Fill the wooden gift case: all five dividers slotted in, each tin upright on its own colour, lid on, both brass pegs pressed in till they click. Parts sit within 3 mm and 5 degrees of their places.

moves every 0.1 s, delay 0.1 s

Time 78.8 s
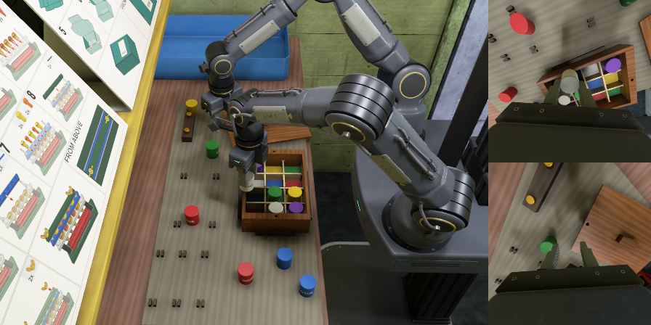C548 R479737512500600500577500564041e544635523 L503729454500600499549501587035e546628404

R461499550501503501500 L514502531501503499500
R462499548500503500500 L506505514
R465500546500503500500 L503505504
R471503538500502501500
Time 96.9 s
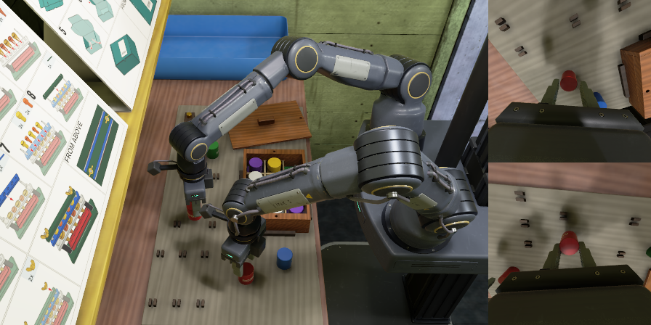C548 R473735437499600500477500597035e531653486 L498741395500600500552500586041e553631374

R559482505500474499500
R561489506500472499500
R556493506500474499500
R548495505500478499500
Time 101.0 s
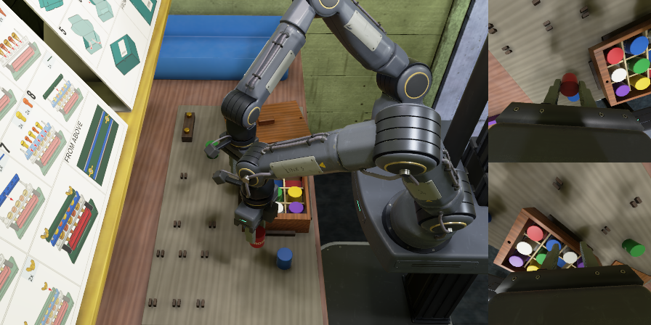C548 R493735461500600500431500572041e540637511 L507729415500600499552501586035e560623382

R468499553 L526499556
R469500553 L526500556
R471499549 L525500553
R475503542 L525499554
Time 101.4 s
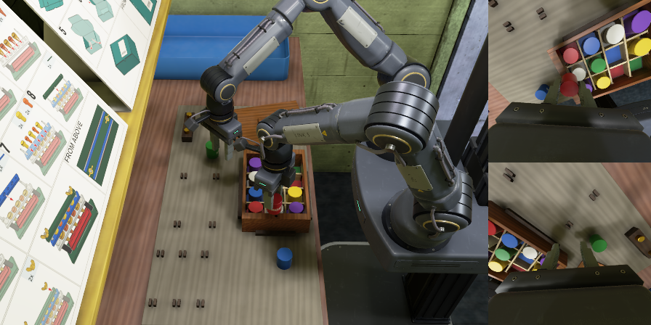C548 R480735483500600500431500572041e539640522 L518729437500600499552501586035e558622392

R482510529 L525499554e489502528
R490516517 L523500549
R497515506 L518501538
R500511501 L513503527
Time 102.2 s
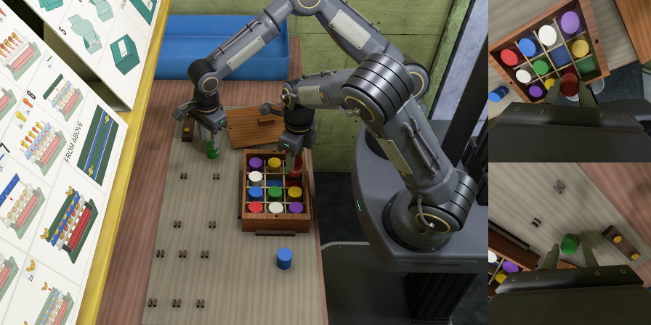C548 R473741494500600500431500572041e535645525 L530730464500600500552500586035e553623407

hold
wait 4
R501500498 L501500499
hold
hold
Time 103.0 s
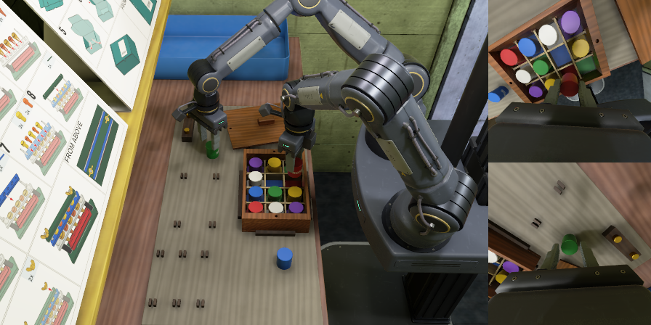C548 R473742493500600500431500572041e535646524 L530731463500600500552500586035e553623407

L501499499
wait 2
R501504500 L501501499
R501509500 L501503499
R502512500 L501513499
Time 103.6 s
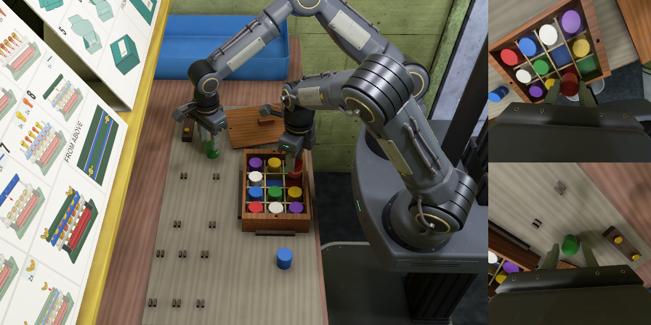C548 R473743493500600500431500572041e535646524 L530731463500600500552500586035e553623407

R502511500 L501522500
R501507500 L501528500
L501526500
L501519499
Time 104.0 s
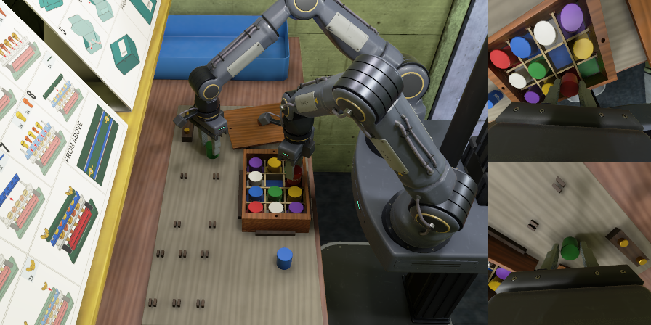C548 R473747494500600500431500572041e534648524 L530742463500600500552500586035e548627412

L501511499
L501504499
hold
L501500500
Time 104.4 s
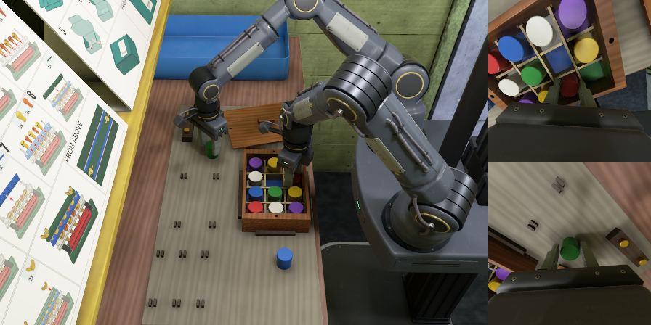C548 R474747494500600500431500572041e534648524 L530745463500600500552500586035e547628413

hold
R501499500500500500460 L501500500500500500510
L501500500500500500506
hold
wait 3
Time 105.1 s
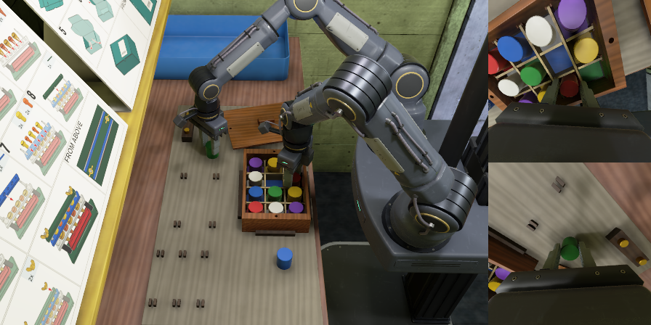C548 R474747494500600500431500572035e534648524 L530745463500600500552500586041e547628413

L501498500
R501495499 L501493500
R502488499 L501486499
R507474497e510488505 L501481497
R516463495 L500480493
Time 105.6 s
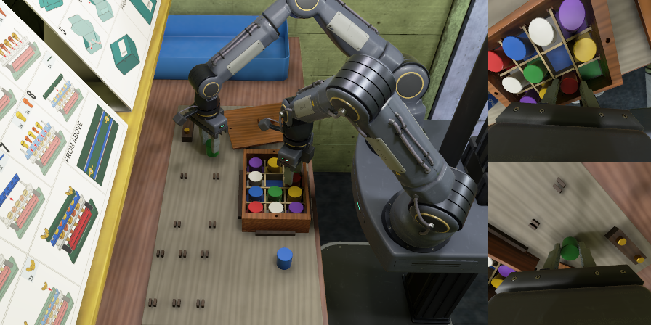C548 R474742493500600500431500572035e536645525 L530740463500600500552500586041e549626411

R532464490 L498487478500501500500
R545473485 L496495462500502500500
R554484482 L494499447500503500500
R556492481 L493500441500504500500
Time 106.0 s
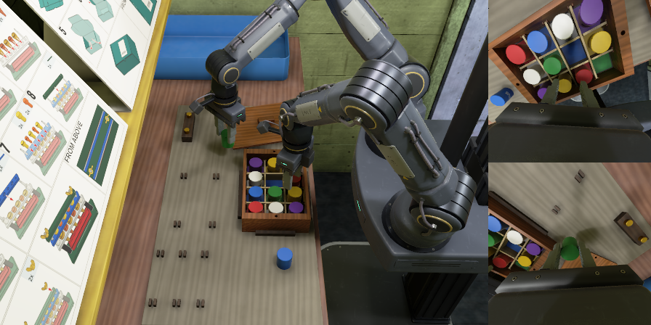C548 R491730488500600500431500572035e547632526 L528737449500600500554500584041e553623399

R557497481 L493500438500504500500
R557497482 L493500437500504501500
R558497482 L493499435500504501500
R555497482 L494500439500504500500
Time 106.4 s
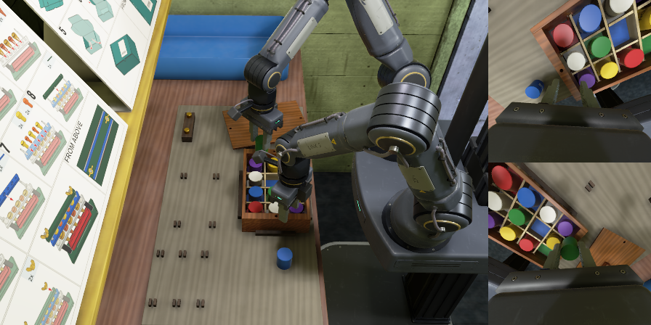C548 R514729479500600500431500572035e558624525 L524737423500600501559500581041e562621383

R548499485 L494502447499504500500
R536500489 L495505458499503500500
R521503494 L497509475
R509505497 L498511489
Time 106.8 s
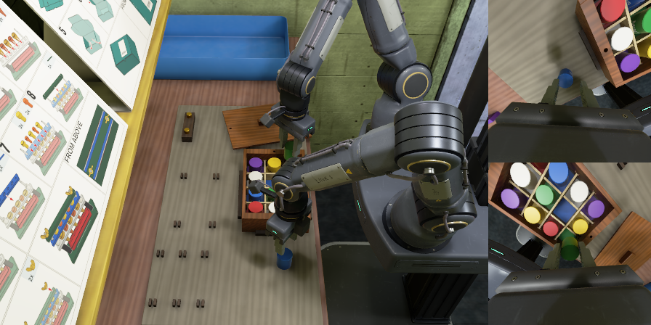C548 R530729474500600500431500572035e564620523 L522739405500600500562500578041e565622376

L500508498
R501501500
hold
hold
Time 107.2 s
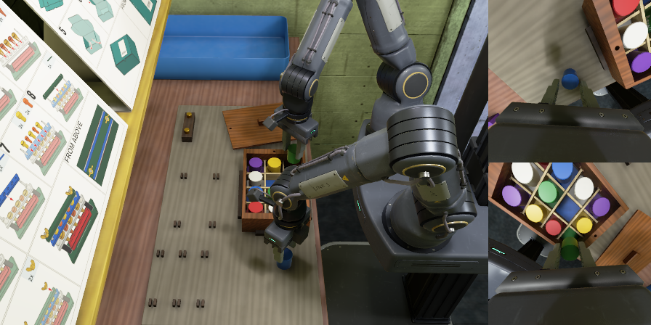C548 R530731474500600500431500572035e563620523 L522741404500600500562500578041e564623376

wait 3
R500500501
L501499501
hold
hold
L500500501
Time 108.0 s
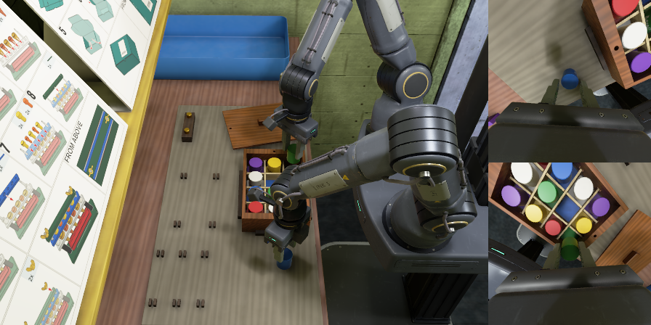C548 R530731474500600500431500572035e563620523 L522741404500600500562500578041e564623376

hold
R501500501 L501502501
R502501501 L501507500e494505497
R502507501 L501511500
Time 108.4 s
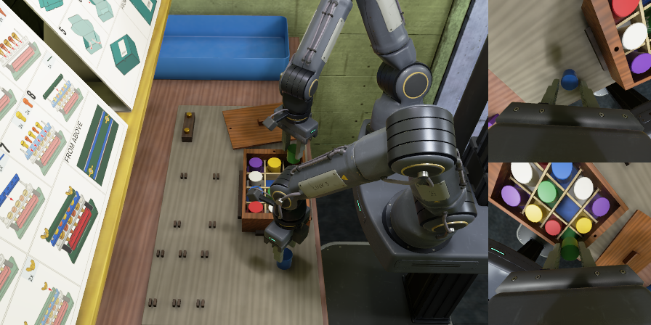C548 R530731474500600500431500572035e563620523 L521743404500600500562500578041e562624376

R501518500 L501513501
R501526500 L501509501
R502529501
R502523501
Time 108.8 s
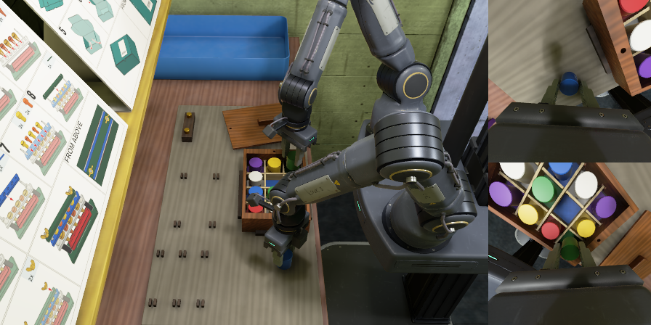C548 R530741474500600500431500572035e557624519 L521747405500600500562500578041e559625376

R501515500
R500507500 L501500500
hold
hold
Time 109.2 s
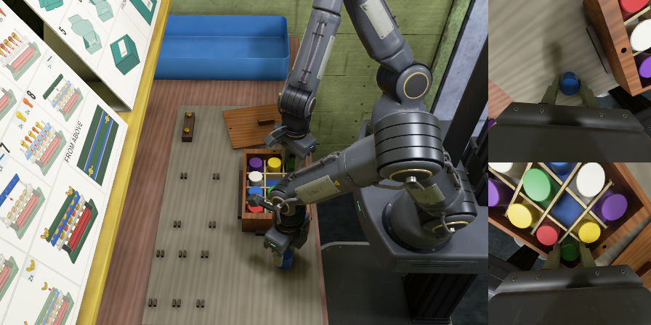C548 R530745474500600500431500572035e554625517 L521747404500600500562500578041e559625376

R501500500
hold
R501500500500500500510 L501499501500500500460
R501500500500500500506
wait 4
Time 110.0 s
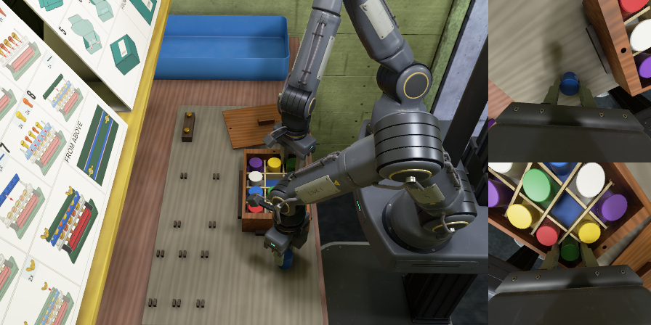C548 R530745474500600500431500572041e554625517 L522747405500600500562500578035e559625376

R501496501 L501496500
R501490501 L501491501
R501484501 L500479510
R501480500 L499464524
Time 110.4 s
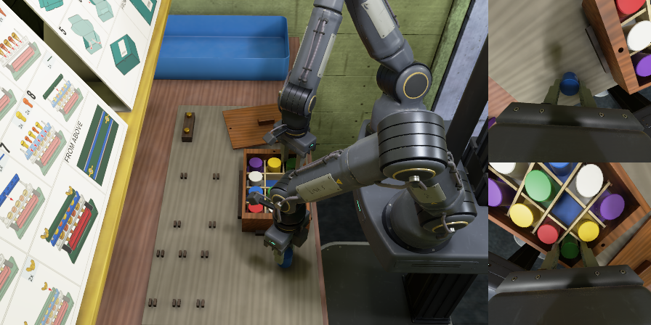C548 R530741474500600500431500572041e556624519 L521743406500600500562500578035e562624376

R499483506500502500500 L498459540
R496491516500505500500e508498515 L497466554
R490498531500509500500 L496479563
R485500546500514500500 L496490567
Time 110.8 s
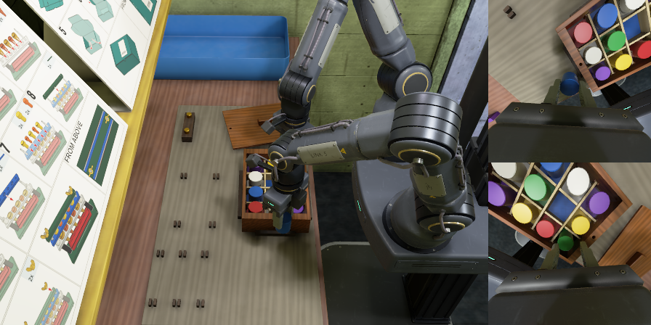C548 R527737483500600500438500578041e561622525 L520729430500600500562500578035e563621383

R482500556500517500500 L496498565
R482499558500518500500 L496500564
R482499559500519501500 L497500560
R481499560500519501500 L498500552
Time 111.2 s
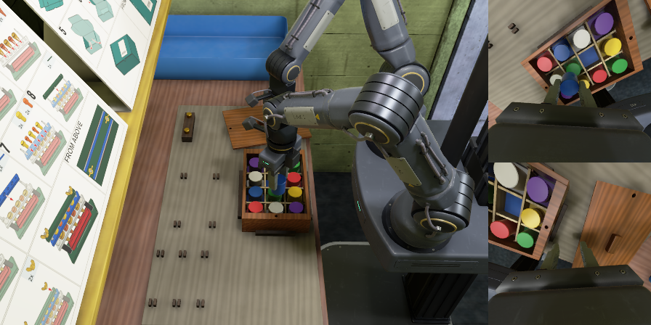C548 R520737505500600499458501591041e567622534 L519729453500600499562500578035e552624399

R483501554500517500500 L498502535
R486504545501514500500 L499505518
R491508531501510500500 L500506506
R496512515
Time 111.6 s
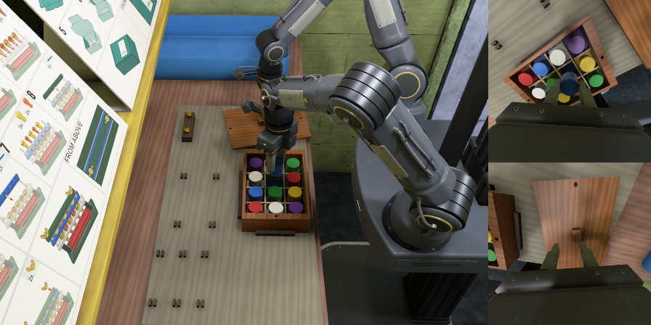C548 R515739524500600499477501597041e568624539 L518730463500600500562500578035e548627406

R499510505
R500505500
hold
hold
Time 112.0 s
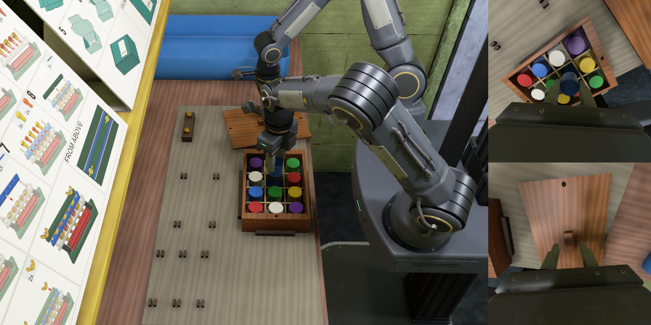C548 R514742526500600500478500598041e566625540 L518731463500600500562500578035e548627406

hold
R501499499500501500500
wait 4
L501499498
R501499498
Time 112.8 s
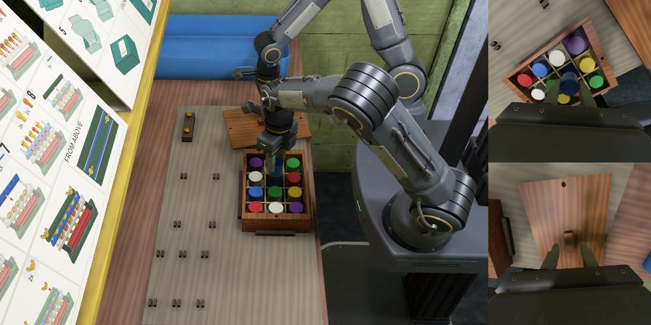C548 R514742525500600500479500598041e566625539 L518731463500600500562500578035e548627406

hold
hold
hold
R501503499500500500492 L501501500
R501507499 L500504500
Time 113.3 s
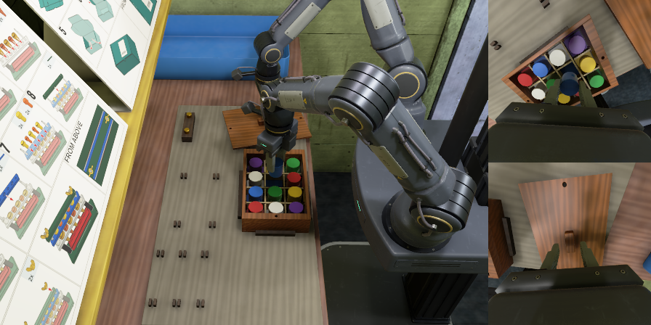C548 R514742525500600500479500598041e565626539 L518731463500600500562500578035e548627406

R501513500 L500513499
R502517500 L500522499
R502516499 L501528499
R501510499500499501500 L501527499e486513507
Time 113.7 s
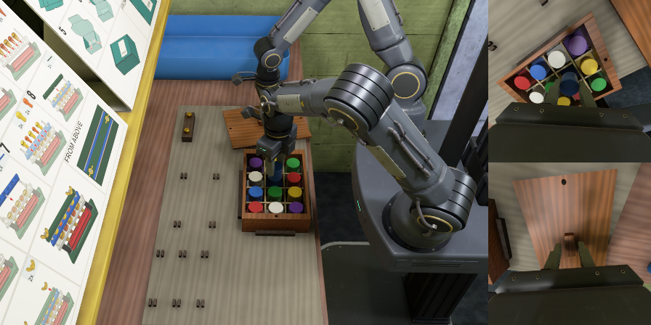C548 R515748525500600500479500598033e561628540 L518737463500600500562500578035e544630409

R501504499 L502519499
L501511499
hold
hold
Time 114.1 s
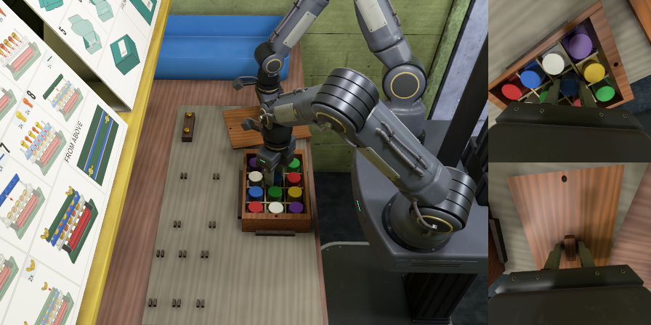C548 R515750525500600500478500598033e560629540 L518745463500600500562500578035e542633411

hold
R500499500500500500467 L501500500500500500510
L501500500500500500506
hold
hold
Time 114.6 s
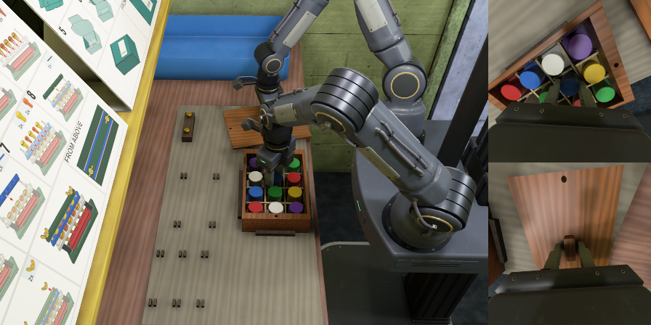C548 R514750525500600499478500598029e560629540 L518745463500600500562500578041e542633411

hold
hold
R501497499 L501497499
R501493499 L501494499
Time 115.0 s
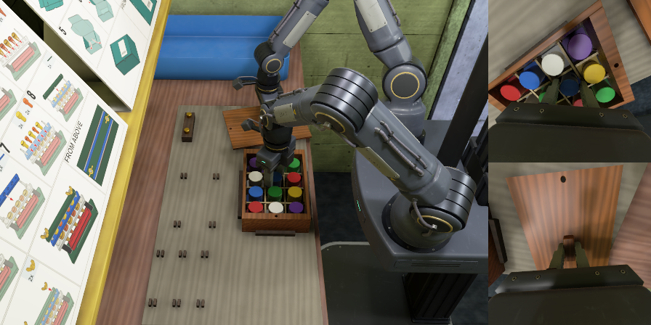C548 R514750525500600500478500598020e560629540 L518745463500600500562500578041e542633411

R501481497500499500500 L501484498
R501466494501498500500 L501470497
R502459483501492500500 L500459489
R503461468500482500500 L499453475
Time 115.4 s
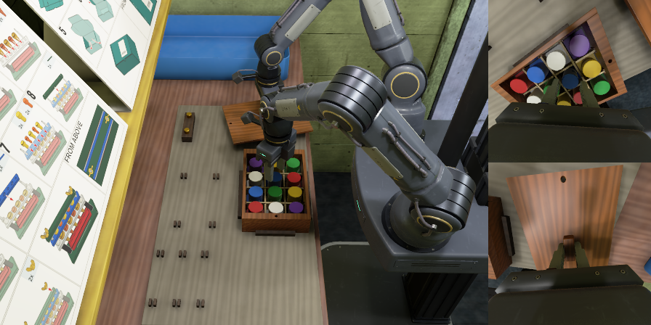C548 R515737521500600500470500595020e567624538 L518731460500600500562500578041e547628406

R504471453500474500500 L498452459
R504485445500470500500 L498455448
R505495440500468500500 L497462441
R505499439500467500500 L498474439
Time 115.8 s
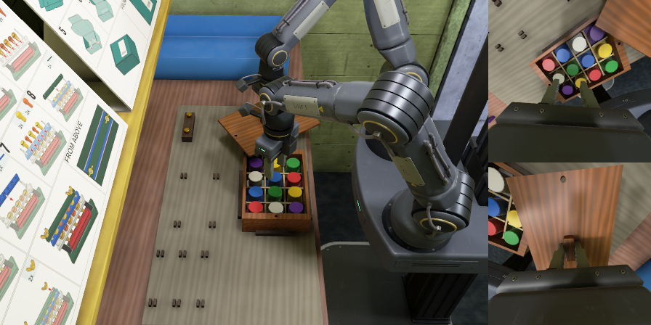C548 R516732501500600500437500577020e566622533 L516716442500600500562500578041e561620389

R505498440500467500500e475508484 L498487439
R505498440499466500500 L497495439
R505499441499467500500 L497499440
R505499441499468500500 L497500440
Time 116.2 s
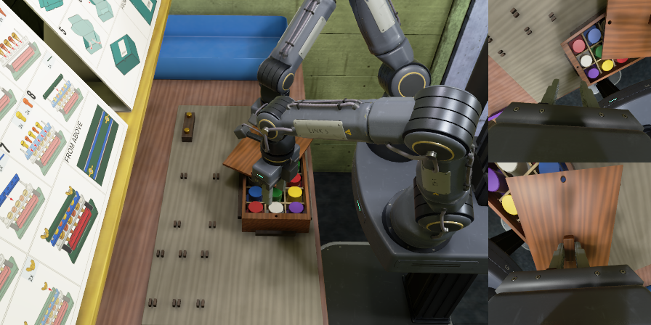C548 R517732476500600500408500538020e555626525 L514712417500600500562500578041e573618379

R505499446500471500500 L497500440
R504500456500476500500 L497500440
R503501471499484501500 L498501446
R502503487499492501500 L498503456
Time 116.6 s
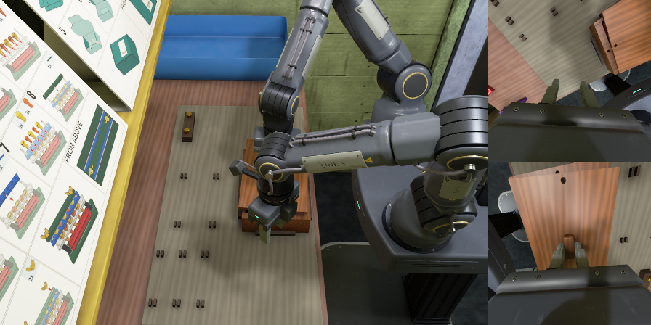C548 R518732456500600500400500503020e547630516 L512713390500600500562499578041e580617374

R501503497 L499507472
L500511486
R500499501500500500500 L500510496
hold
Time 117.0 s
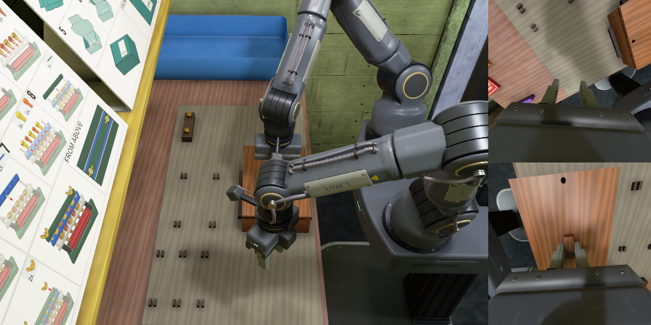C548 R518734456500600500400500502020e546631515 L512717384500600500562500578041e578618373

hold
hold
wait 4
R501498502 L501499502
hold
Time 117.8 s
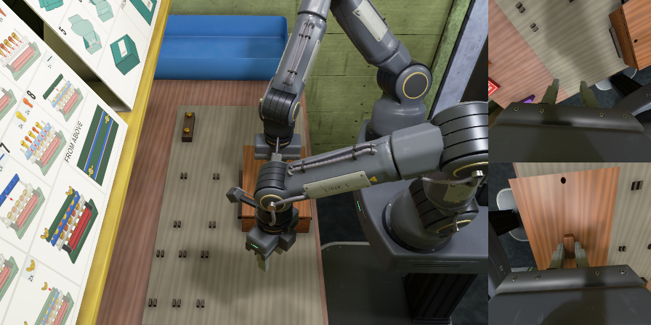C548 R518734456500600500400500502020e546631515 L511717384500600500562500578041e578618373

hold
hold
R501499500
R502500500
R502502501
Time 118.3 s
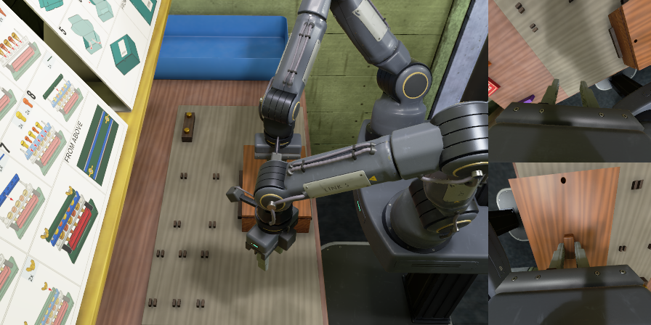C548 R518734457500600500400500502020e546631515 L512717384500600500562500578041e578618373

R501503501
R501502501
hold
hold
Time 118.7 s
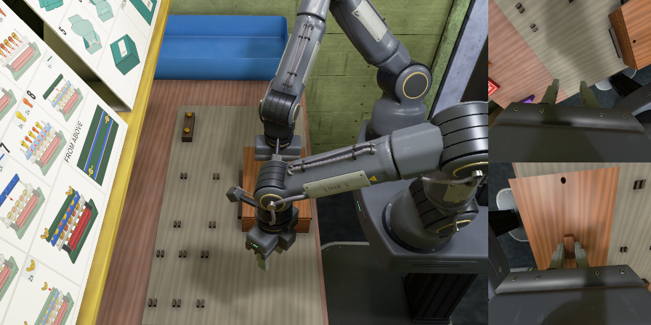C548 R518735457500600500400500502020e546631515 L512717384500600500562500578041e578618373

R501500501500500500513
hold
hold
hold
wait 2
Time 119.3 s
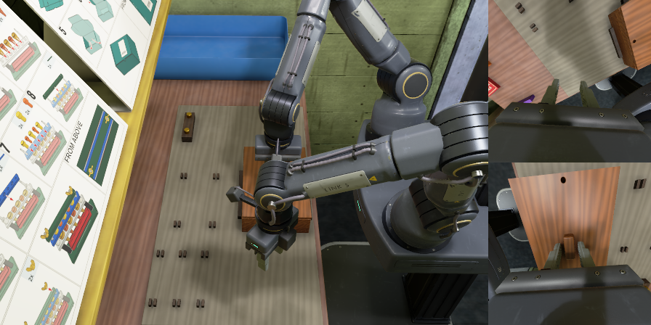C548 R518735457500600500400500502033e546631515 L512717384500600500562500578041e578618373

R501496500
R501490500
R500483501
R499478502
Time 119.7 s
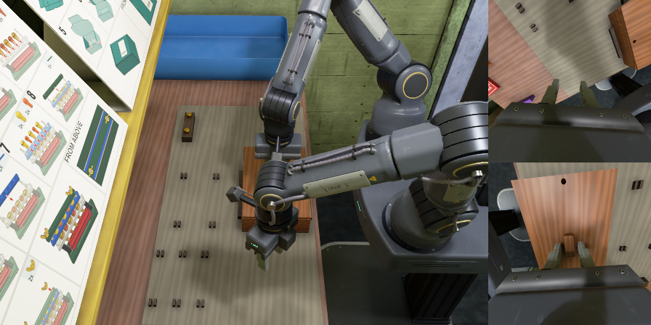C548 R518732457500600500400500502033e547630516 L512717384500600500562500578041e578618373

R494482509500501500500
R484491520500502500500
R473500532500503500500
R465503541500504500500
